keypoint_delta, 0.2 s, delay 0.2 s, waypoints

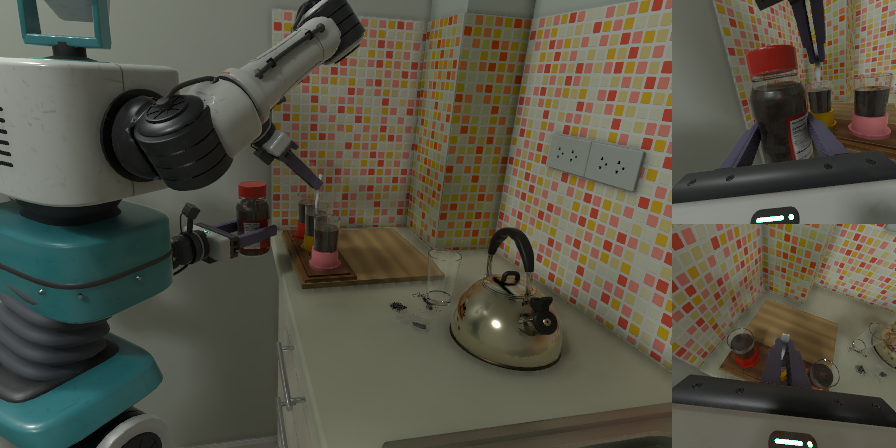R -39 239 1025, 65 67 36, 49 0 -87, 9. L -167 350 1006, 62 0 79, 79 0 -62, 74. Base. Camera 437, 2 32 95, 100 -5 0

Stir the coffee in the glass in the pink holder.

R502498498504500492496500508 L500499500492501506508501494 B500500500
